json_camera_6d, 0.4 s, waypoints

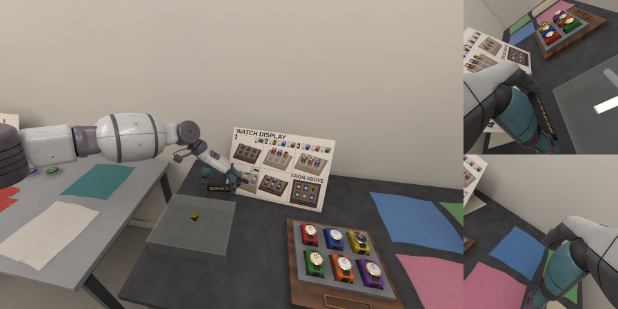R 700 120 365, 0 82 57, 17 -56 81, 119, tips 21 -13 152, 30 130 154, 6 130 155. L -49 127 754, 0 82 58, -99 -6 9, 101, tips 22 1 154, 30 -117 156, 5 -125 154. Base. Head 10 35. Camera 1485, 0 -82 -57
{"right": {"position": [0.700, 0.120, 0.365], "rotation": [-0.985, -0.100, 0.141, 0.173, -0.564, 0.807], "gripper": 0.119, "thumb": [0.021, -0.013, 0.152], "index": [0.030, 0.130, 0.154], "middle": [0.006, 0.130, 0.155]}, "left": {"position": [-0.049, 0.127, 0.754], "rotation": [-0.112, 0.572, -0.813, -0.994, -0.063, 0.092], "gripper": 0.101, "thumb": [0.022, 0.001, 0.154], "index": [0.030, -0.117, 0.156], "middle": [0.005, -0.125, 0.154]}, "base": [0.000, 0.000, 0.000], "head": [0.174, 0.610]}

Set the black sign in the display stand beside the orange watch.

{"right": {"position": [0.700, 0.119, 0.365], "rotation": [-0.985, -0.100, 0.143, 0.174, -0.564, 0.807], "gripper": 0.119, "thumb": [0.021, -0.013, 0.152], "index": [0.030, 0.130, 0.154], "middle": [0.006, 0.130, 0.155]}, "left": {"position": [-0.047, 0.125, 0.750], "rotation": [-0.112, 0.572, -0.813, -0.994, -0.062, 0.093], "gripper": 0.087, "thumb": [0.020, -0.005, 0.155], "index": [0.030, -0.116, 0.156], "middle": [0.007, -0.118, 0.155]}, "base": [0.000, 0.000, 0.000], "head": [0.176, 0.604]}
